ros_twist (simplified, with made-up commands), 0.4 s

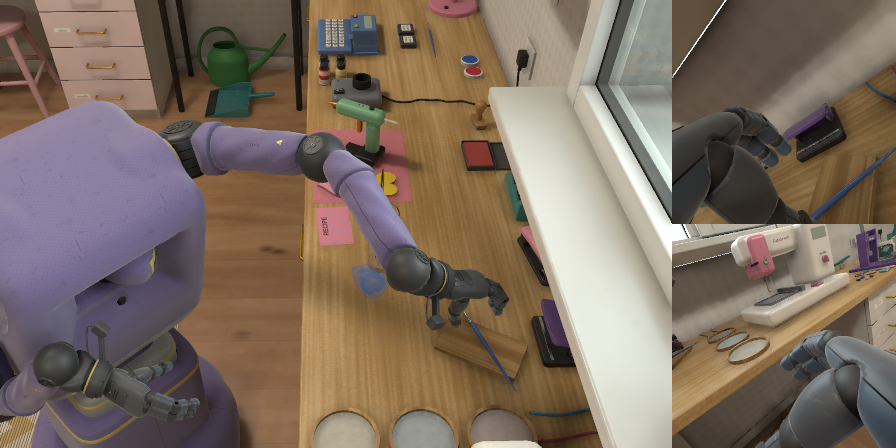R 453 -40 65, 20 84 -51, 98 -22 2, 83, tips 17 -11 104, 26 92 107, 7 92 107. L 754 401 131, 8 23 -97, -45 -86 -24, 59, tips 16 -3 106, 26 -77 107, 7 -77 107. Camera 1109 -321 1069, -51 52 -68, 72 70 0

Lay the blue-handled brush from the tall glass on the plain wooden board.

right_twist: {linear: {x: 0.000, y: 0.000, z: 0.000}, angular: {x: 0.00, y: 0.00, z: 0.00}}
right_gripper: {position: 0.083}
right_thumb: {thumb_x: 0.000, thumb_y: 0.000, thumb_z: 0.000}
right_index: {index_x: 0.000, index_y: 0.000, index_z: 0.000}
right_middle: {middle_x: 0.000, middle_y: 0.000, middle_z: 0.000}
left_twist: {linear: {x: -0.004, y: -0.004, z: 0.011}, angular: {x: 0.00, y: 0.00, z: 0.00}}
left_gripper: {position: 0.061}
left_thumb: {thumb_x: 0.000, thumb_y: 0.000, thumb_z: 0.000}
left_index: {index_x: 0.000, index_y: 0.000, index_z: 0.000}
left_middle: {middle_x: 0.000, middle_y: 0.000, middle_z: 0.000}
